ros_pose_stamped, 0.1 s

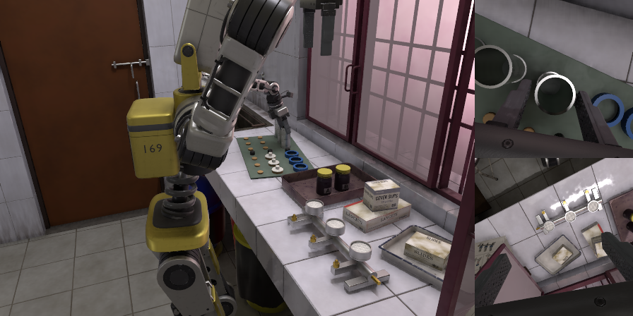R 303 -157 1396, 0 0 -100, 0 100 0, 110. L 438 656 923, 34 7 -94, 21 -98 1, 54. Base. Camera 40 -963 1506, 10 91 -40, 99 -12 -4
right_pose: {position: {x: 0.3033, y: -0.1571, z: 1.3958}, orientation: {x: 0.000, y: 1.000, z: 0.000, w: 0.000}}
right_gripper: {position: 0.1100}
left_pose: {position: {x: 0.4377, y: 0.6563, z: 0.9228}, orientation: {x: -0.979, y: -0.103, z: -0.174, w: 0.016}}
left_gripper: {position: 0.0542}
base: {forward: 0.0000, left: 0.0000, turn_left: 0.000}

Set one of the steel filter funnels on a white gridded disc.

right_pose: {position: {x: 0.3032, y: -0.1573, z: 1.3958}, orientation: {x: 0.000, y: 1.000, z: 0.000, w: 0.000}}
left_pose: {position: {x: 0.4377, y: 0.6563, z: 0.9128}, orientation: {x: -0.979, y: -0.103, z: -0.174, w: 0.016}}
